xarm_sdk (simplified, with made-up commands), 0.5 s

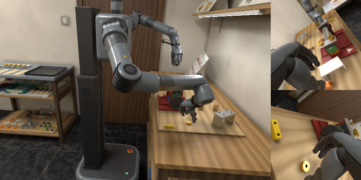R 481 -230 814, 27 23 -94, -49 87 7, 56, tips 17 9 123, 27 82 124, 6 80 124, -13 40 66. L 448 269 985, 0 0 -100, -28 96 0, 35, tips 17 -21 123, 26 -72 124, 6 -72 124, -13 -40 67. Base. Camera 238 -1076 1283, -5 93 -37, 100 7 4
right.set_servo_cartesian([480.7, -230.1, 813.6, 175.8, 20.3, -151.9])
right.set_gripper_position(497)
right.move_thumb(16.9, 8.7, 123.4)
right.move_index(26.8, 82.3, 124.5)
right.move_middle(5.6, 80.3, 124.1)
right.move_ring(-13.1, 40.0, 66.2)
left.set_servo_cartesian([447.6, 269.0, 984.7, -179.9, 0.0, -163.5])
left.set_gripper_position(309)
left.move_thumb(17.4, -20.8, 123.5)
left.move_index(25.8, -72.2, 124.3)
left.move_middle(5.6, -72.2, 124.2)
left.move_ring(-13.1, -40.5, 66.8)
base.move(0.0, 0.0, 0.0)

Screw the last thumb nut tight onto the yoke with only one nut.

right.set_servo_cartesian([487.4, -225.5, 808.8, 179.9, 0.7, -149.2])
right.set_gripper_position(367)
right.move_thumb(16.9, 17.2, 123.5)
right.move_index(26.5, 77.3, 124.6)
right.move_middle(5.6, 76.4, 124.6)
right.move_ring(-13.4, 40.0, 65.5)
left.set_servo_cartesian([447.8, 269.0, 984.6, -179.9, 0.0, -163.5])
left.set_gripper_position(310)
left.move_thumb(17.3, -20.9, 123.5)
left.move_index(25.4, -71.7, 124.3)
left.move_middle(5.6, -72.3, 124.2)
left.move_ring(-13.2, -40.5, 66.9)
base.move(0.1, 0.0, 0.0)
